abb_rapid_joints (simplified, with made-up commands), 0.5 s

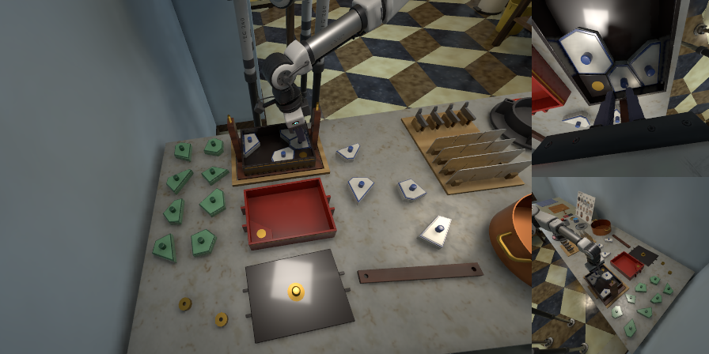R joints -48 103 104 124 91 86 15, 630 -21 87, 0 25 -97, -100 -1 -1, 21. Torso joints 665. Base. Camera 1134 -131 623, -56 -2 -83, 10 99 -9
MoveAbsJ [-48.3,102.6,103.9,124.2,91.3,85.6,14.8], v10, fine, tool0;
g_MoveTo 20.7;
Set_torso [665.1];
Set_base [0.0,0.0,0.0];

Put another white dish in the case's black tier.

MoveAbsJ [-48.5,99.3,100.6,102.8,86.5,82.9,30.3], v300, fine, tool0;
g_MoveTo 37.7;
